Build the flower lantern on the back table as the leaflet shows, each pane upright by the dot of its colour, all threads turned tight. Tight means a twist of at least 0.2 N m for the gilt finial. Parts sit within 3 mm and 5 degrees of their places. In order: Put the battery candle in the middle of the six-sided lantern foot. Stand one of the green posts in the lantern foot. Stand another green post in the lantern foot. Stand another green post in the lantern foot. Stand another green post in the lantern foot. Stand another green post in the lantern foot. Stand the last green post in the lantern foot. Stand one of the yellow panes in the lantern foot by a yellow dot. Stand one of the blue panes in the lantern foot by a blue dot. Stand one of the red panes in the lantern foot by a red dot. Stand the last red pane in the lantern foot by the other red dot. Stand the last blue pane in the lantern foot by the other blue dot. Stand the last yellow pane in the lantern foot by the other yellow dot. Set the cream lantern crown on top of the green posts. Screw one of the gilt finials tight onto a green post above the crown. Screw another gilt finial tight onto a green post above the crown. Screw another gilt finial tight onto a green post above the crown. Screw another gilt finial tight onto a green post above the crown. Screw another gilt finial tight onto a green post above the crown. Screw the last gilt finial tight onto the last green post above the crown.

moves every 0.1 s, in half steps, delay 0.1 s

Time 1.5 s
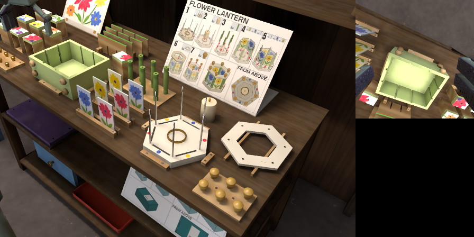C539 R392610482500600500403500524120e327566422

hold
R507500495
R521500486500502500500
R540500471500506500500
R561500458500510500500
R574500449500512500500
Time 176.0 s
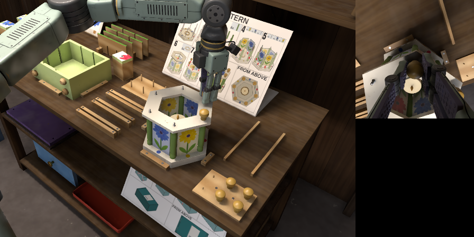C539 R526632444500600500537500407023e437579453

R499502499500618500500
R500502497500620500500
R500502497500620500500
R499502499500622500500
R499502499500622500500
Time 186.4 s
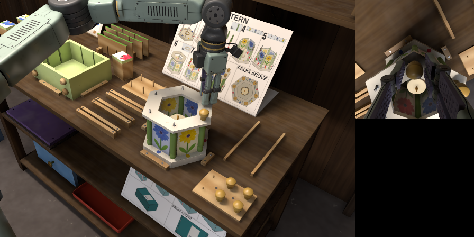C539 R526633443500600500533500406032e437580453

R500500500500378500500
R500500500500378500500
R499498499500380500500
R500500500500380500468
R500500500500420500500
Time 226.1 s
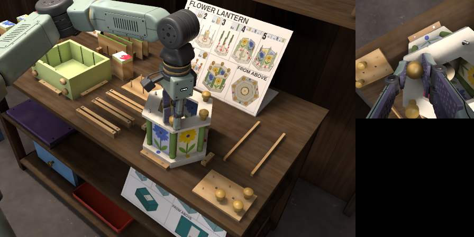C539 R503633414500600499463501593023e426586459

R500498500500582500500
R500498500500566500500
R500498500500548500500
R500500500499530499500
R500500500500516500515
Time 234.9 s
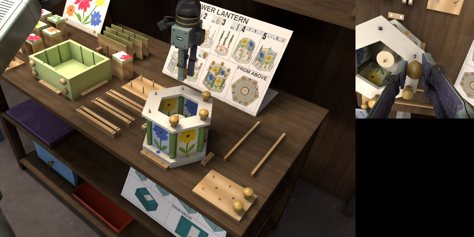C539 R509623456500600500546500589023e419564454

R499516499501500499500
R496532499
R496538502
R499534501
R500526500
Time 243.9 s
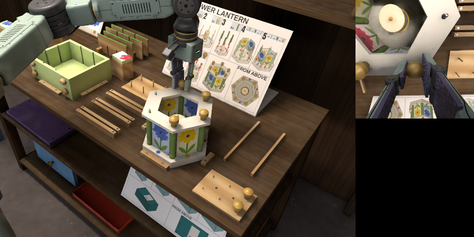C539 R509633456500600501430500571023e420588461

R499500499500612500500
R499500499500572500500
R499500499500526500500
hold
hold
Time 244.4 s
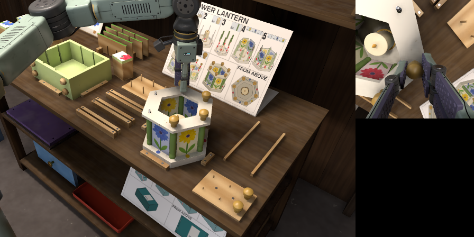C539 R509633456500600500487500599023e420589461

R499500499500500500510
R499500499500500500509
hold
R500500500
R501500501500492500500
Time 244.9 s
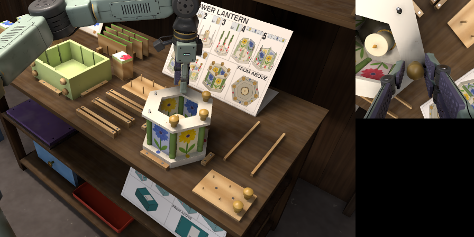C539 R509633456500600500487500599032e420589461

R500500500500450500500
R500500500500406500500
R500500500500384500500e500498500
R500500500500378500500
R500500500500378500500
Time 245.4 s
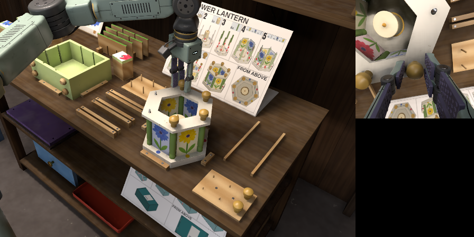C539 R509633456500600501427500569032e420588461

R500500500500380500500
R501500501499378499500
R501500501499380499500
R500500500500380500500
R500500500500380500500
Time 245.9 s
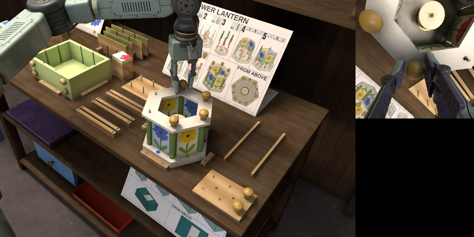C539 R509633456500600500403500476032e420586461

R500500500500378500500
R500500500500378500500
R500500500500378500500
R500498500499382499500e499492499
R500498500499382499500
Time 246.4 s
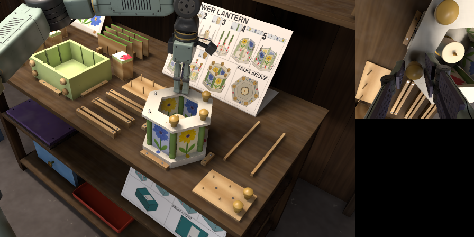C539 R509633456500600500489500401032e419582460

R499500501500378500500
R499500501500378500500
R500500500500380500500
R500500500499378501500
R500500500500378500500
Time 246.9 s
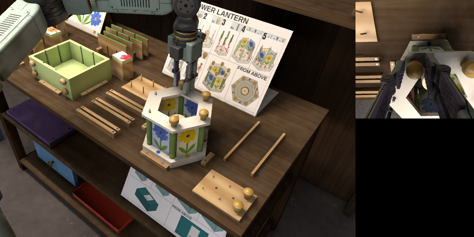C539 R509633456500600500584500446032e419578460

R500500500500380500500e497488497
R499500499500388500468
R500500500500430500500
R500500500500474500500
hold
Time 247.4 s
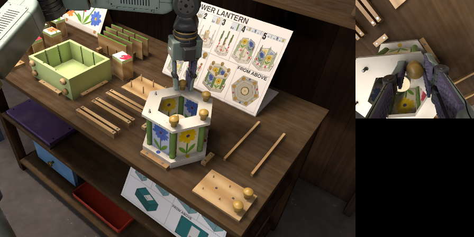C539 R509633456500600500595500531025e418574458

hold
hold
R500500500500510500500
R500500500500550500500
R500500500500594500500
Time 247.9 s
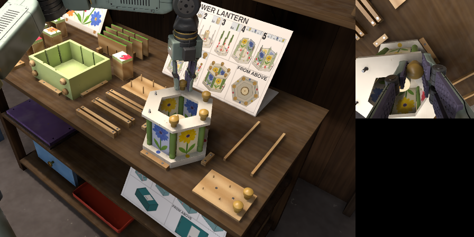C539 R509633456500600500597500524023e418574458

R500500500500614500500
R500500500500620500500
R500500500500620500500
R501500499500622500500
R501500499500622500500
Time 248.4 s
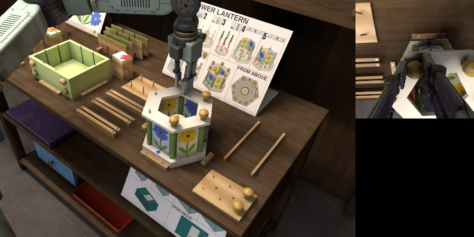C539 R509633456500600500568500427023e419579460

R501500499500620500500
R501500499500622500500
R501500499500622500500
R500500497500622500500
R500500497500622500500
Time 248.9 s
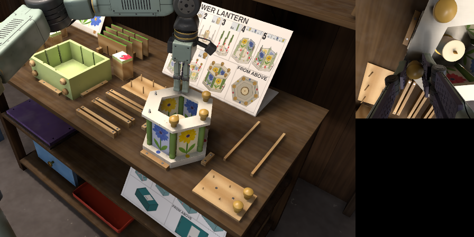C539 R509633456500600500465500406023e419583460

R500500497500620500500
R500500497500620500500
R500500497500620500500
R500500497500620500500
R500500497500622500500e500518503
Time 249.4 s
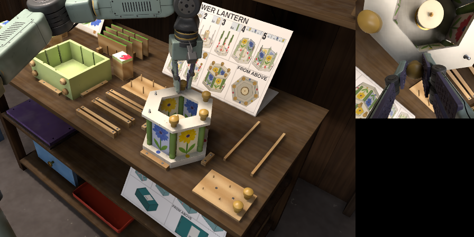C539 R509633456499600500401500489023e420586461

R500500497499622499500
R499500499499620499500
R499500499500624500500
R499500499500620500500
R499500499500610500500
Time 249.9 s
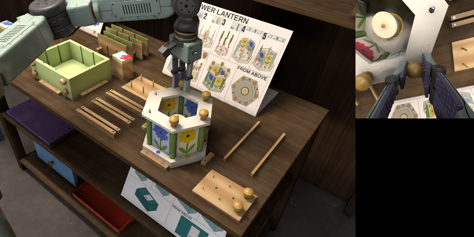C539 R509633456500600500439500579023e420589461

R499500499500572500500
R499500499500526500500
hold
hold
R499500499500500500510
R499500499500500500509
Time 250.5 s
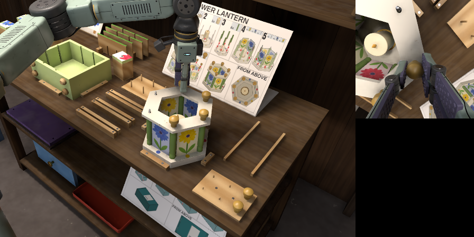C539 R509633456500600500487500599023e420589461

hold
hold
R500502500500492500500
R500500500500450500500
R500500500500406500500
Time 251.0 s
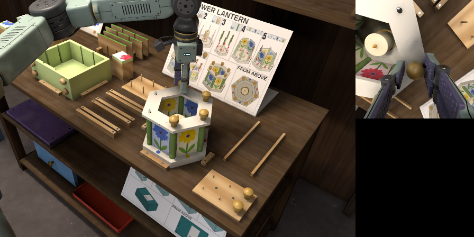C539 R509633456500600500485500599032e420589461

R500500500500384500500
R500500500500378500500e500498500
R500500500500378500500
R500500500500380500500
R501500501500380500500
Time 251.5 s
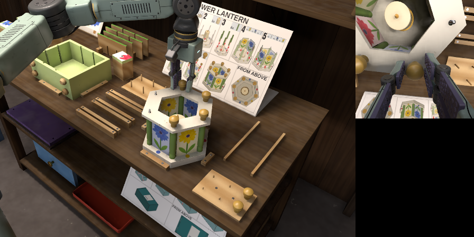C539 R509633456500600500414500551032e420588461

R501498501500378500500
R500500500500378500500
R500500500500380500500
R500500500500380500500
R500500500500382500500
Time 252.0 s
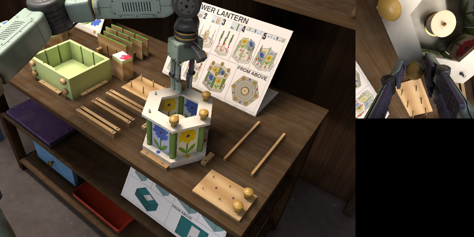C539 R509633456499600500423500436032e420585461

R500500500500380500500e496494499
R500500500500378500500
R500500500500378500500
R500498500500382500500
R500500500500378500500
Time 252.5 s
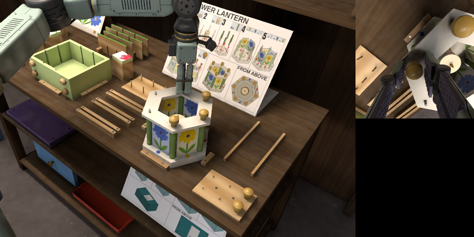C539 R509633456500600500522500403032e419582460

R499500501500378500500
R499500501500378500500
R500500500500378500500
R501500499500380500500e497486497
R499500499500388500468
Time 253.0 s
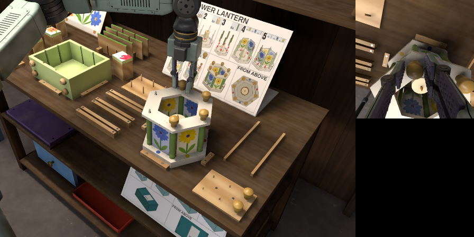C539 R509633456500600500598500478032e418577459

R500500500500430500500
hold
R500500500500496500500
hold
hold
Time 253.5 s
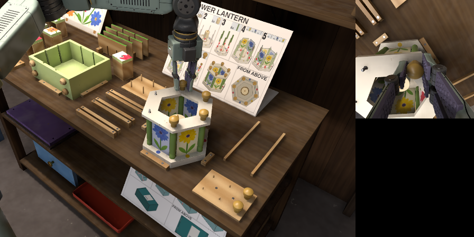C539 R509633456500600500595500531023e418574459

R500500500500508500500
R500500500500550500500
R500500500500594500500
R500500500500616500500
R500500500500620500500
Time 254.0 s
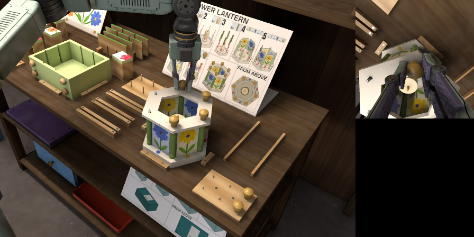C539 R509633456500600500600500496023e418576459

R500500500500622500500
R501500499500622500500
R501500499500620500500
R501500499500622500500
R501500499500622500500
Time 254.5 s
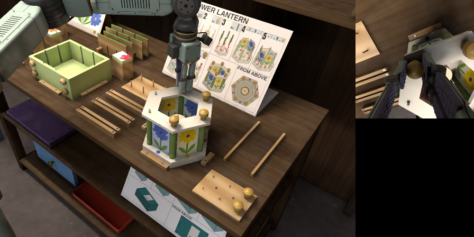C539 R509633456500600500541500409023e419581460

R501500499500622500500
R501500499500620500500
R501500496500622500500e503522503
R501500496500620500500
R501500496500622500500
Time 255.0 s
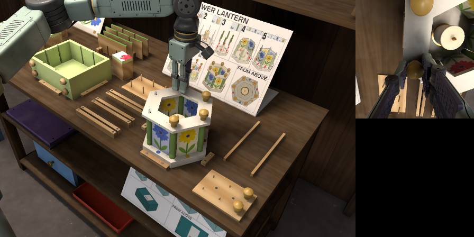C539 R509633456500600500437500422023e420585461

R500500497500622500500
R498502496500622500500
R498502496500622500500
R498502496500622500500
R498502496500624500500
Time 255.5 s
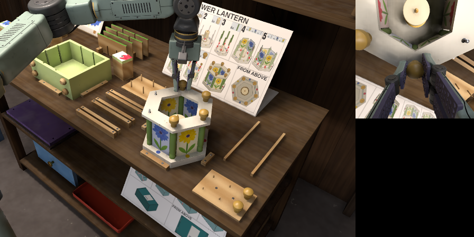C539 R509633456500600501402500522023e420587461

R499502499499616501500
R500500500500496500500
hold
hold
R499500499500496500500
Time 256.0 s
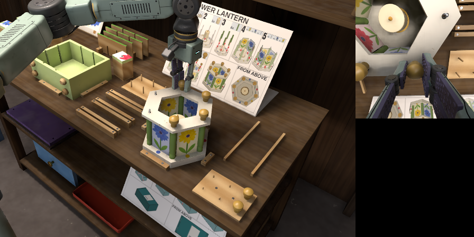C539 R509633456500600501421500562023e420588461

hold
hold
R500498500500522500500
R500496500500554500500
R500496500500576500500
R500496500500582500500
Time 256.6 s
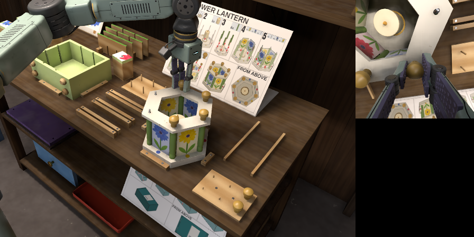C539 R509633456500600501438500579023e420588461

R499498499500572500500
R499498499500554500500
R500498500500534500500
R501498499500520500514
hold
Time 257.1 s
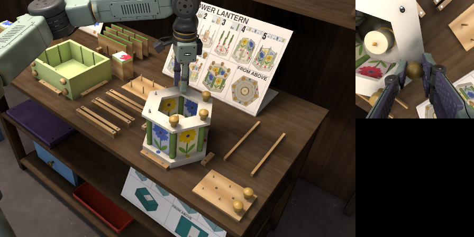C539 R509633456500600500483500599023e420589461

hold
hold
hold
R499490501
R500474500
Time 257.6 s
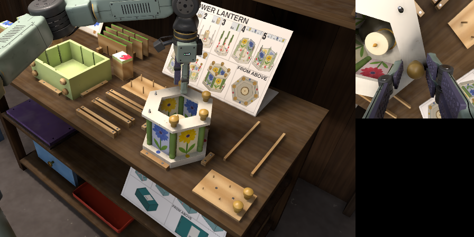C539 R509633456501600500485500599038e420589461

R504450493500490500500e507464493
R512432481500474500500e514438485
R531446455500454500500
R552476420500438500500
R565498400500426500500
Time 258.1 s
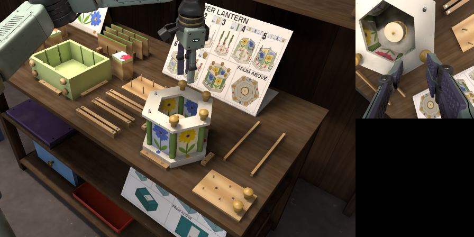C539 R512621451501600500467500594038e423579458

R565502397500420500500
R562502403500418500500
R560502406499420499500
R558502407499420499500
R559502410500420500500
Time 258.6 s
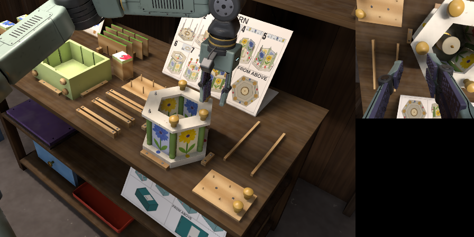C539 R530621423500600501410500543038e443574448

R558504407499418499500
R557508408499418499500
R554528414499418499500e563514444
R553552419500418500500e557528447
R545582430500420500500
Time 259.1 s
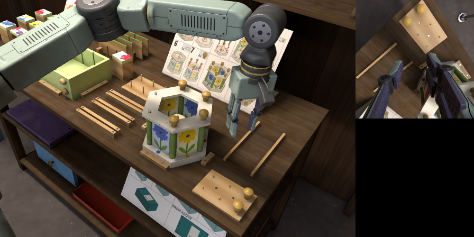C539 R545625399499600500404499470038e460573433

R537600442500422497500
R528604455500432497500
R523596466500444497500
R515574478500466500500
R507552490
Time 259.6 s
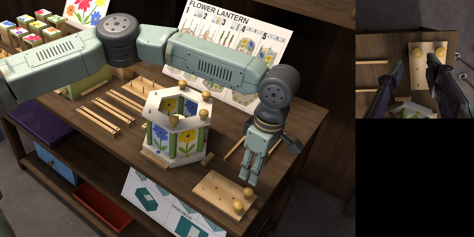C539 R553647386500600500436500423038e471584423

R501528499
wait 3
R500500500
hold
R500502500
R500504500
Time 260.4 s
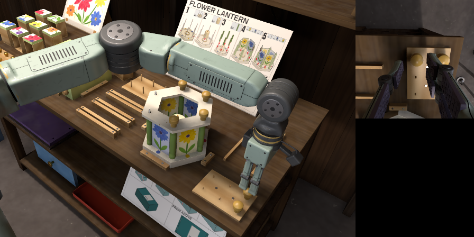C539 R554655385499600500441500420038e472588422

hold
hold
hold
R497510497
R494522497500502497500
R496538499
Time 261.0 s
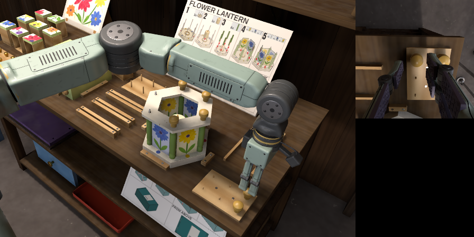C539 R554656385499600500441500420038e472588422

R497546500
R499542499
R500530500
R500516500
hold
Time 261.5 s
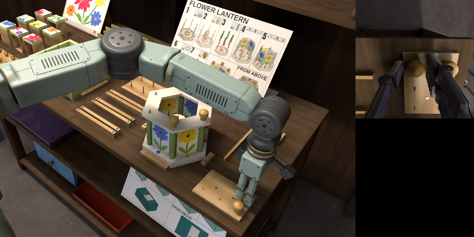C539 R553666385501600500440500420038e472593423

hold
R500500500500500500462
hold
hold
hold
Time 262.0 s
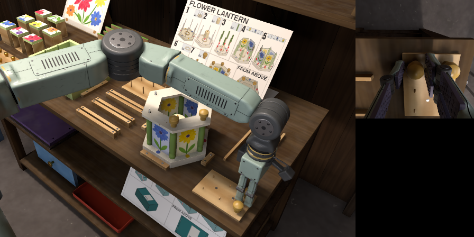C539 R553666385501600500440500420030e472593424

hold
hold
hold
hold
R500482500
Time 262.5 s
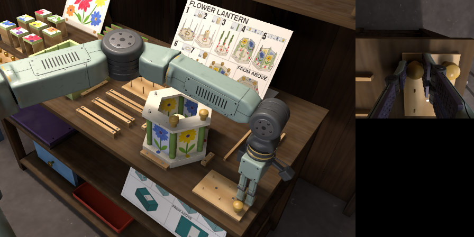C539 R553667385501600500440500420023e472593423

R500462500
R500434500500496500500
R500412500501490501500
R501388501500472500500
R500378500500450500500
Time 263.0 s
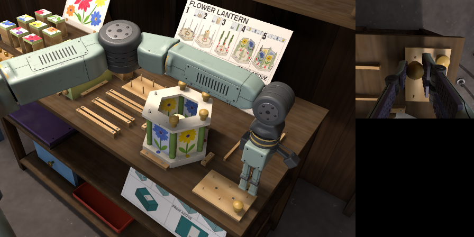C539 R553656385501600500442500419023e471587423

R496370504499434501500
R488376508500426503500
R459412524500418503500
R431444543500408500500
R415478555499406501500e427476577
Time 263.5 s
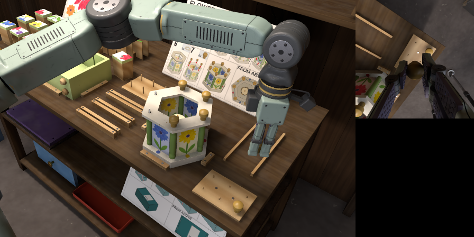C539 R550623387500600500499500400023e467570423

R415494555499408501500e427492574
R415504555497406503500e428508572
R419502553497408503500e428504564
R419502553500406503500e426502557
R417502552500404503500e422506553
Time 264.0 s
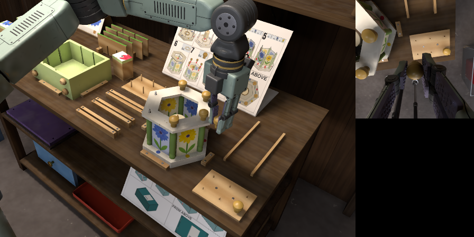C539 R528620401501600500575499434023e447567442

R416504553499406501500e416500547
R415502555499406501500e413504545
R410502556499406501500e408508541
R410502556499408501500e399500533
R413504556499416501500
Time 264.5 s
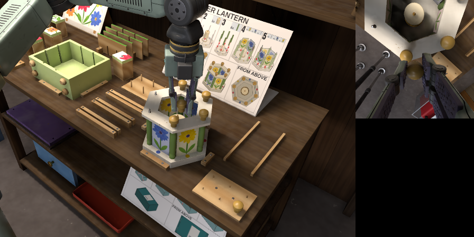C539 R505620415501600500599499515023e424567454

R421506550499428501500
R443514535499448501500
R468520520499468501500
R486516509500484503500
hold
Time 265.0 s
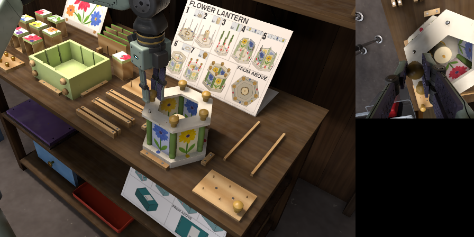C539 R488622426501600500575500566023e403564458

hold
hold
R499512501
R494522503
R493530505
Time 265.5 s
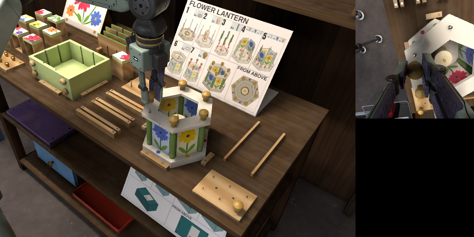C539 R487624426500600500573500568023e403565458

R496532504
R497528503
R500520500
R500514500
R500512500500508500500
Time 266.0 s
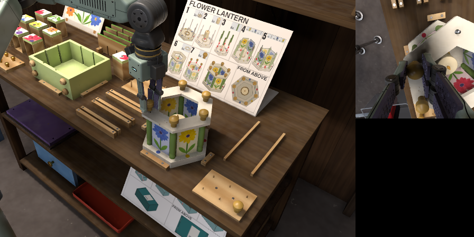C539 R486631427500600500573500568023e402567459

R500508500500548500500e503526508
R500504500500592500500e505538513
R500502500500614500500
R500502500501622499500
R500502500501620499500
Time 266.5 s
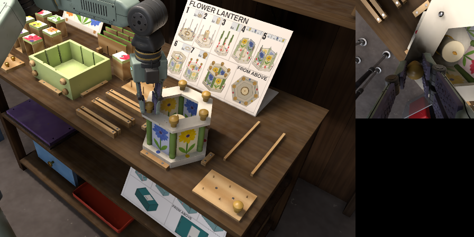C539 R486633427500600500598500518023e403574461

R500502500500620500500e507540510
R501502499500622500500
R501502499500618500500
R501502499500620500500
R500502500500620500500
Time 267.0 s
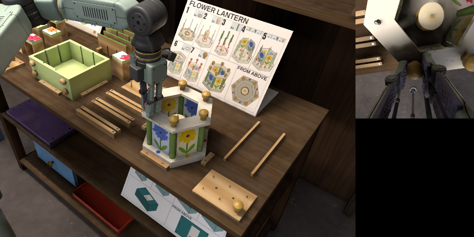C539 R487633427500600500561500421023e404583463

R499502499500622500500e501510501
R499502499500618500500e497500500
R499502499500620500500
R499502499500620500500e500502500
R499502499500622500500e499492499
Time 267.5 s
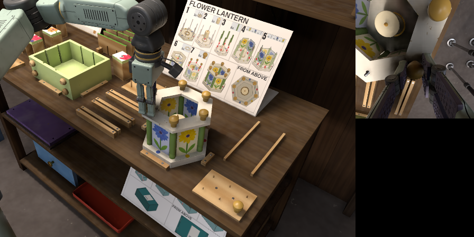C539 R487633427501600500458500409023e405586464

R499502499500620500500
R499502499500620500500e499504501
R499502499500622500500e497492500
R499502499500622500500
R499502499500618500500e499506501
